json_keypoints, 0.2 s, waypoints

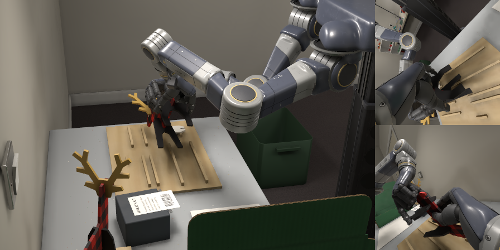R 528 59 1004, -32 87 -37, 78 46 42, 0, tips 14 38 124, 18 54 125, 4 51 126, -13 48 121, -28 49 109. L 498 116 1017, 33 -22 -92, 89 40 22, 62, tips 15 6 125, 15 -99 126, 6 -43 71, -10 -41 61, -22 -41 55. Base. Camera 385 1457 1662, 5 -89 -46, -100 -6 1
{"right": {"points": [566.4, -46.1, 1047.6, 520.5, 54.3, 999.5, 536.2, 63.4, 1007.9], "thumb": [13.9, 37.7, 124.4], "index": [18.3, 54.1, 125.1], "middle": [3.8, 51.4, 125.5], "ring": [-12.6, 47.7, 121.4], "little": [-27.6, 48.6, 108.8]}, "left": {"points": [457.8, 142.4, 1127.3, 533.9, 132.4, 1026.3, 461.2, 99.4, 1008.1], "thumb": [15.4, 5.9, 124.5], "index": [15.5, -98.7, 125.5], "middle": [6.4, -43.3, 71.0], "ring": [-10.1, -41.4, 61.1], "little": [-22.3, -40.6, 54.9]}, "base": [0.0, 0.0, 0.000]}

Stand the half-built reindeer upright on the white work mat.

{"right": {"points": [566.4, -46.4, 1047.7, 520.3, 54.0, 1000.0, 536.0, 63.2, 1008.3], "thumb": [14.1, 65.5, 112.3], "index": [19.3, 35.1, 116.1], "middle": [5.0, 44.8, 122.3], "ring": [-11.8, 44.3, 119.7], "little": [-27.7, 48.8, 108.8]}, "left": {"points": [456.7, 142.7, 1128.3, 533.1, 132.6, 1027.6, 460.5, 98.8, 1009.4], "thumb": [14.8, 5.9, 124.5], "index": [15.5, -98.8, 125.5], "middle": [6.4, -43.3, 74.0], "ring": [-10.1, -40.6, 65.3], "little": [-21.4, -38.6, 57.8]}, "base": [-0.3, -0.5, 0.000]}
